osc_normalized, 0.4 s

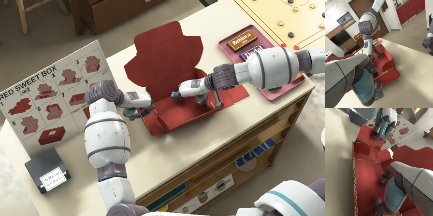R 721 20 9, 8 -5 -100, 71 70 3, 34, tips 23 21 138, 23 96 140, 8 54 93. L 741 229 79, -1 -10 -100, 12 99 -10, 0, tips 24 -43 133, 28 -61 134, 8 -58 83. Base. Camera -32 662 1627, 42 -29 -86, -55 -84 1

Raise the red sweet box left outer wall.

[0.000, 0.000, 0.000, 0.000, 0.000, 0.000, 0.27, 0.000, 0.000, 0.000, 0.000, 0.000, 0.000, 0.000, 0.000, 0.000, -0.032, -0.224, 0.141, 0.156, -0.017, -0.012, 0.99, 0.000, 0.000, 0.000, 0.000, 0.000, 0.000, 0.000, 0.000, 0.000, 0.000, 0.000, 0.000]
